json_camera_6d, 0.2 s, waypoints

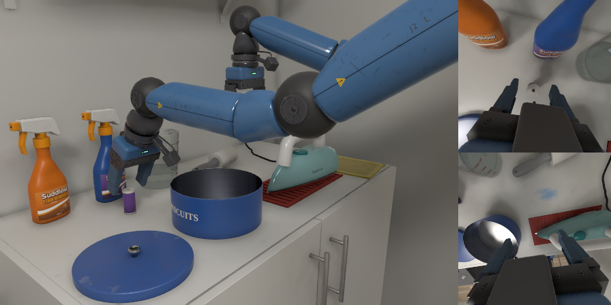R 40 -87 937, 1 96 26, 65 -20 73, 94. L -226 68 842, -34 78 52, 65 -20 73, 65. Camera 1217, -1 -96 -26
{"right": {"position": [0.040, -0.087, 0.937], "rotation": [-0.760, -0.167, 0.628, 0.650, -0.205, 0.732], "gripper": 0.094}, "left": {"position": [-0.226, 0.068, 0.842], "rotation": [-0.679, -0.586, 0.442, 0.651, -0.203, 0.732], "gripper": 0.065}}

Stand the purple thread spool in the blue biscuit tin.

{"right": {"position": [0.040, -0.087, 0.937], "rotation": [-0.760, -0.167, 0.628, 0.650, -0.204, 0.732], "gripper": 0.094}, "left": {"position": [-0.230, 0.085, 0.850], "rotation": [-0.682, -0.588, 0.436, 0.647, -0.207, 0.734], "gripper": 0.049}}
